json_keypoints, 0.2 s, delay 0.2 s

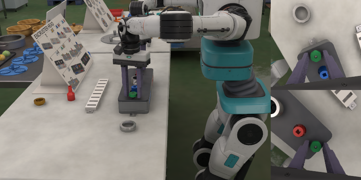R 404 -73 77, 0 0 -100, 57 -82 0, 41. L 403 227 77, 0 0 -100, 96 -26 0, 41. Base. Camera 249 1441 633, 11 -91 -41, -99 -10 -4
{"right": {"points": [403.8, -72.8, 197.1, 386.3, -47.7, 77.2, 420.9, -97.5, 77.0]}, "left": {"points": [403.0, 226.2, 196.6, 432.8, 218.5, 76.7, 373.6, 234.7, 76.6]}, "base": [0.0, 0.0, 0.000]}

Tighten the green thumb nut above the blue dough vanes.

{"right": {"points": [403.6, -73.0, 197.2, 389.9, -56.9, 77.2, 416.9, -88.8, 77.1]}, "left": {"points": [402.7, 226.4, 196.9, 424.2, 222.8, 77.0, 382.4, 229.9, 76.8]}, "base": [0.0, 0.1, 0.000]}
